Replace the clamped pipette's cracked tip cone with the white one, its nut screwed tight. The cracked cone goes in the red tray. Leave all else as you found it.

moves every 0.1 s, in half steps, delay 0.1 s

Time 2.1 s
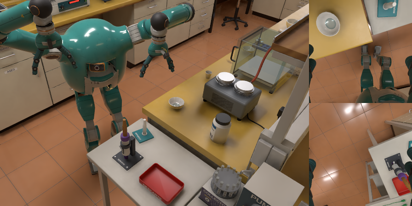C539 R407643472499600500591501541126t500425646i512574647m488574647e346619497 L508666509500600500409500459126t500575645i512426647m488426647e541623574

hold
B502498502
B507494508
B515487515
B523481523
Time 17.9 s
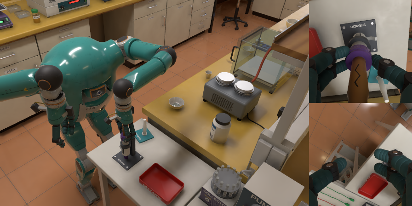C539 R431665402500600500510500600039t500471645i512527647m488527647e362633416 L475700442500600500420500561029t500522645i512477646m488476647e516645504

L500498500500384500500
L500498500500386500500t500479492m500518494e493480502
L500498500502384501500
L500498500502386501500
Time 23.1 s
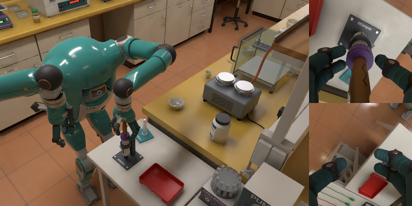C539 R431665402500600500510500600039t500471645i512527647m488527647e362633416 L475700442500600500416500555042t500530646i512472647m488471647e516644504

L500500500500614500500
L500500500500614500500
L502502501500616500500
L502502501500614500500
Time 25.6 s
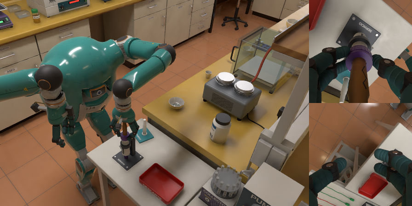C539 R431665402500600500510500600039t500471645i512527647m488527647e362633416 L475700441500600500400500502029t500523645i512478646m488477647e515641504

L500496500500386500500
L500496500500384500500e492476507
L500498500500384500500
L500496500500386500500
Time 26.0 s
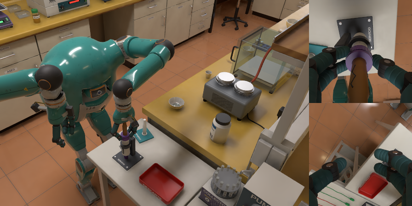C539 R431665402500600500510500600039t500471645i512527647m488527647e362633416 L475700441501600500434500425029t500523645i512478646m488477647e513637505

L502496501499386502500e490472507
L502496501499386502500
L500496500500386500500t500480492i500515495
L500496500502384501500
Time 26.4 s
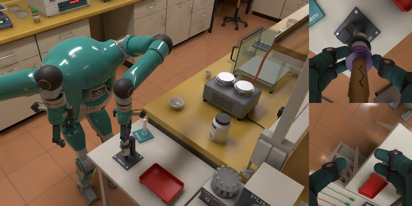C539 R431665402500600500510500600039t500471645i512527647m488527647e362633416 L476700441500600500514500401029t500523645i512478646m488477647e511632506

L500496500500384500500
L500496500500386500500
L500496500500386500500e480470507
L500496500500386500500
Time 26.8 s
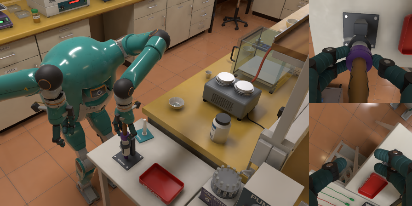C539 R431665402500600500510500600039t500471645i512527647m488527647e362633416 L476700441500600500590500456029t500523645i512478646m488477647e507626507

L500496500500386500500
L500496500500386500500
L500496500500386500500
L500494500500384500500e465468507
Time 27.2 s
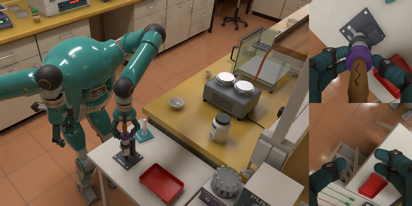C539 R431665402500600500510500600039t500471645i512527647m488527647e362633416 L476700442500600500592500540029t500523645i512478646m488477647e502621508

L500494500500388500500
L500494500500400500500
L499500502500416500500e463476503
L499502502500428500500e422460502
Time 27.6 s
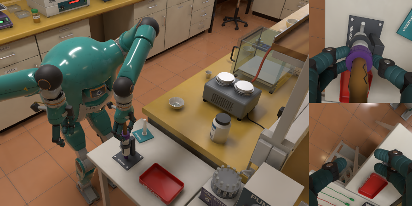C539 R431665402500600500510500600039t500471645i512527647m488527647e362633416 L475699442500600500549500587029t500523645i512478646m488477647e494615509

L500496500500452500500e422464502
L501486498
L502490501
hold
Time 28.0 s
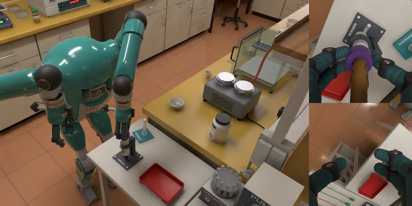C539 R431665402500600500510500600039t500471645i512527647m488527647e362633416 L475697442500600500529500596029t500523645i512478646m488477647e484610510

L500500500
hold
hold
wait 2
L500502500
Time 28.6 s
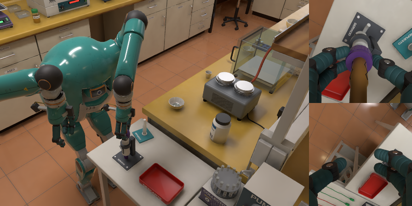C539 R431665402500600500510500600039t500471645i512527647m488527647e362633416 L475697442500600500529500596029t500523645i512478646m488477646e484610510

hold
hold
hold
L500490500500506500500
L500476500500512500500
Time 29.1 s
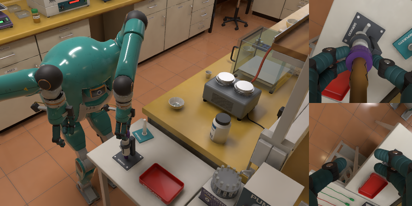C539 R431665402500600500510500600039t500471645i512527647m488527647e362633416 L475697442500600500530500595029t500523645i512478646m488477647e485610510

L500456500500522500500e519496512
L500440500500530500500e535500513
L503428500500536500500e536500515
R502500501 L503420500500538500500e530500513
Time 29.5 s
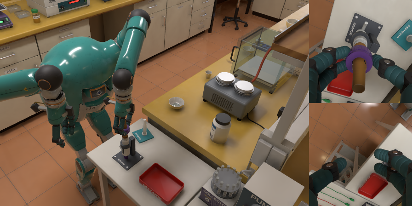C539 R431665402500600500510500600039t500471645i512527647m488527647e362633416 L476684442500600500551500586029t500523645i512478646m488477647e490609513

R508502509 L503412502500540500500e524500511
R520502517 L507410510500540500500e518494516
R539504534 L530436537500530500500e544492535
R556506552 L550468564500520500500e581500555
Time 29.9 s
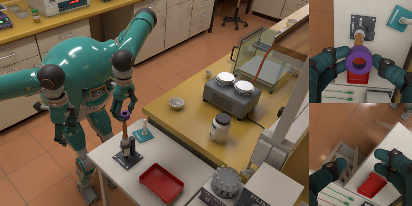C539 R434665405500600500510500599039t500471645i512527647m488527647e365632416 L477668444500600500571500570029t500523645i512478646m488477647e497608518

R572506564 L560490580502514501500e596512566
R579506568 L564498582502510501500e592518571
R576508569 L562502581501508498500e580520574
R574508568500500500500 L559500581501508498500e566516579
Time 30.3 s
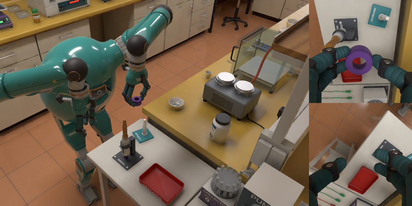C539 R452667421500600500510500600039t500471645i512527647m488527647e379627416 L492666463500600499578500562029t500523645i512478646m488477647e517611534

R574510568 L561500582502508501500e563526576
R576508569e577480520 L564498582502508501500e558528580
R572508564e573482522 L564500582502508501500
R563506556e566488522 L561500582500508500500
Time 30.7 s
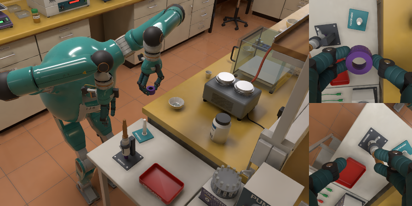C539 R466669434500600500510500600039t500471645i512527647m488527647e396623420 L504666479500600500582500558029t500523645i512478646m488477647e530617552

R545504541e548494516 L559500581501508498500
R528504523e527496510 L559500581503508500500e529534579
R511502508 L560500580502508501500e527544577
L562502578501508498500
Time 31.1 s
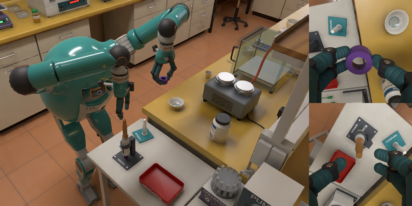C539 R475670442500600500510500600039t500471645i512527647m488527647e404622422 L518666497500600500585501553029t500523645i512478646m488477646e536624570

R500498500 L558498576501508498500
L549498569500508500500
L536500549
L521500528503502500500
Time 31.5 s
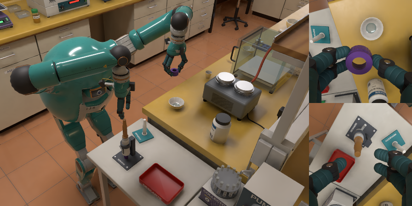C539 R475670442500600500510500600039t500471645i512527647m488527647e404622422 L530666513500600499588501548029t500523645i512478646m488477646e537631585

L510500513
hold
hold
hold
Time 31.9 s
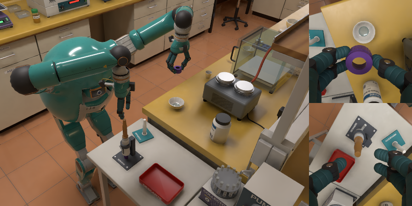C539 R475670442500600500510500600039t500471645i512527647m488527647e404622422 L532666516500600500588500547029t500523645i512478646m488477646e537632586

R500512497t500505500i500495500m500495500
R500528493
R503550490t500501500i500499500m500499500
R503568490t500504499i500497499m500497499
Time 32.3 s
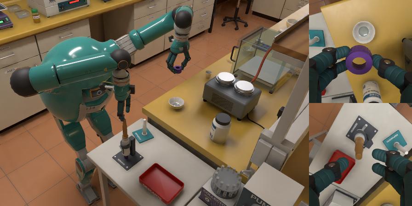C539 R475676440500600500510500600031t500475645i512524647m488524647e404625421 L532666516500600500588500547029t500523645i512478646m488477646e537632585

R500572493t500503500i500496500m500496500e499524484
R500568497t500504500i500495500m500495500e501520488
R500550500t500504500i500496500m500496500e502516491 L500500500
R500532500t500504500i500495500m500495500
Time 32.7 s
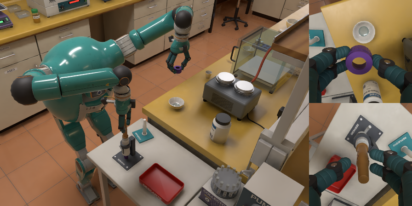C539 R475690440500600500510500600024t500479645i512520647m488520647e404630418 L532666515500600500588500547029t500523645i512478646m488477646e537632585

R501514498t500504500i500495500m500495500
R500504500t500504500i500495500m500495500
R500500500500498500500t500504500i500495500m500495500
R500500500t500504500i500495500m500495500
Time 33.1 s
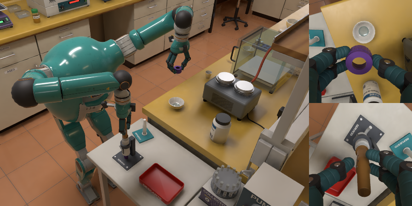C539 R476692440500600500509500600013t500484645i512514647m488514647e404631417 L532666516500600500588500547029t500523645i512478646m488477646e537631585

Rt500504500i500498500m500500499
Rt500504501i500500499m500501500
Rt500503498i500496498m500495498
Rt500507496i500491497m500490497
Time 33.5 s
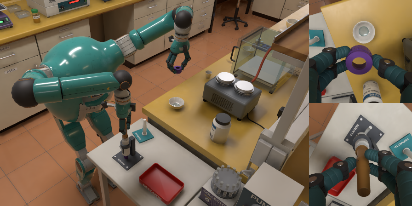C539 R476692440500600500509500600010t500487645i512514646m488514647e404631417 L532666515500600500588500547029t500523645i512478646m488477646e537631585

Rt500509495i500489496m500489496
hold
R500498500t500510496
R500488500500498500500m500491497
R500474500
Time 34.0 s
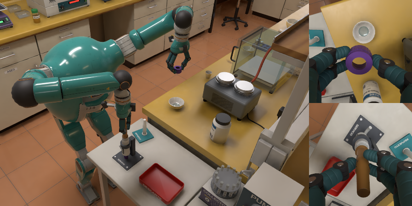C539 R476692440500600500509500600008t500487645i512512646m488512646e404630417 L532666515500600500588500547029t500523645i512478646m488477646e537632585

R500452500m500490497
R504438495
R523448475e512484514
R546468455e534494515
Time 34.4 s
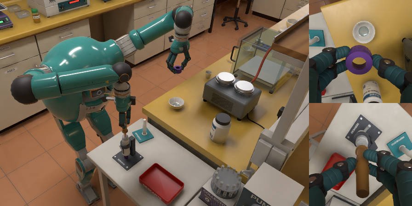C539 R476681439500600500508500600008t500487645i512512646m488512647e405627420 L532666516500600500588500547029t500523645i512478646m488477646e537631585

R561494438e550512513
R566518432e557524510
R562542436e557534507
R557558443e551540505
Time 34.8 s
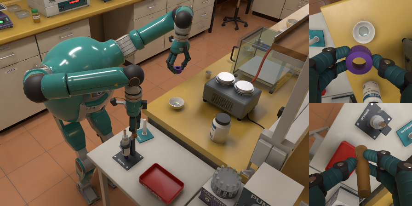C539 R491683424499600500508500600008t500487645i512512646m488512647e417632422 L532666515500600500588500547029t500523645i512478646m488477646e537631585

R550574450e546548502
R544580458e540548503
R539586461e538550503
R533586465e535552503
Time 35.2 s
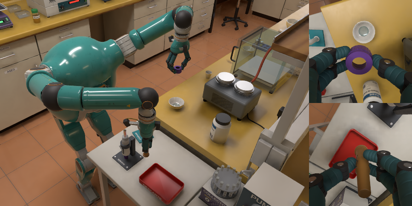C539 R501700414499600500508500600008t500487645i512512646m488512647e427643423 L532666515500600501588500547029t500523645i512478646m488477646e537632585

R523580475e524546501
R515574486e514540498
R508552493
R501536498
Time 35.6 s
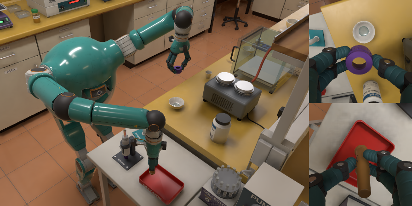C539 R504716410499600500508500600008t500487645i512512646m488512647e431652423 L532666515500600500588500547029t500523645i512478646m488477646e537632585

R500514500
R500504500
hold
hold
R500512500
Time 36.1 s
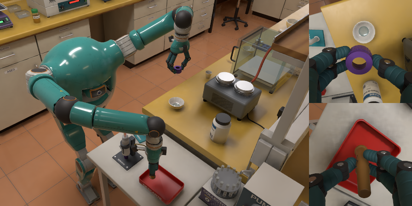C539 R504718410500600500508500600008t500487645i512512646m488512647e431653423 L532666515500600500588500547029t500523645i512478646m488477646e537632585

R500524500
R500536500
R500542500
R500536500
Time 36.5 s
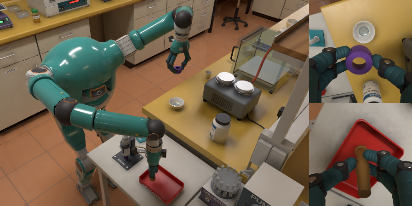C539 R504725410500600500508500600008t500487645i512512646m488512647e431656422 L532666515500600500588500547029t500523645i512478646m488477646e537632585

R502524501t500508497i500494498m500493497
Rt500503499i500498499m500497499
R500502500t500499500i500501500m500501500
Rt500498500i500502500m500502500
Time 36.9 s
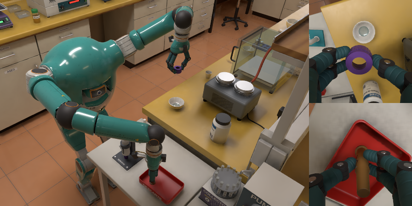C539 R505728410500600500508500600009t500486645i512512646m488512647e432658422 L532666515500600500588500547029t500523645i512478646m488477646e537632585

Rt500497500i500503500m500503500
Rt500496500i500504500m500504500
Rt500488500i500513500m500514500
Rt500489500i500513500
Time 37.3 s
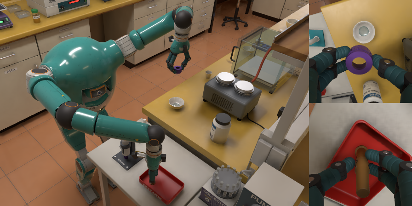C539 R504728410500600500508500600017t500482645i512516646m488516647e431658422 L532666515500600500588500547029t500523645i512478646m488477647e537632585

R500494500t500491500
R500484500i500504500
R500464500
R500440500e500464507
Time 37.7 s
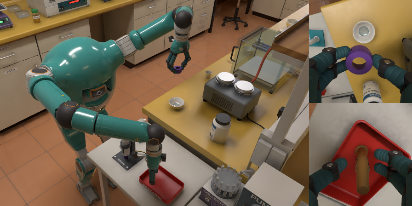C539 R504726410500600500508500600039t500471645i512527646m488528647e431656422 L532666515500600500588500547029t500523645i512478646m488477647e537632585

R501422506
R500412517
R501424538
R505454571
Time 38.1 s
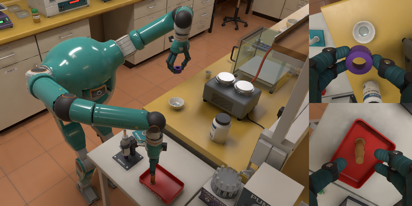C539 R505709412500600499508501600039t500471645i512527646m488528647e430647424 L532666515500600500588500547029t500523645i512478646m488477646e537632585

R506482592e503474512
R506492599e504474515
R502494601e510476517
R497498602e508480516
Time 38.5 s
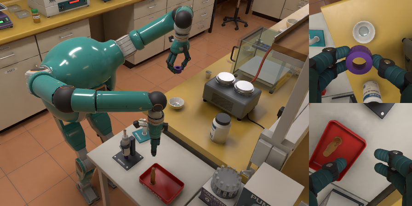C539 R506704432500600499508501600039t500471645i512527646m488528647e431641427 L532665515500600500588500547029t500523645i512478646m488477646e537631585

R489502602e506482515
R482502598e505482514
R475504598502502501500e503484512
R470504595e503484512
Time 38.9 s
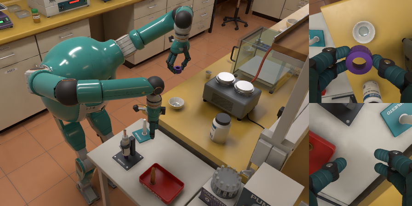C539 R503704454500600499508501600039t500471645i512527646m488528647e433637430 L532666515500600500588500547029t500523645i512478646m488477646e537632585

R466506589e505480516
R466508582502502501500
R473506567
R482504544
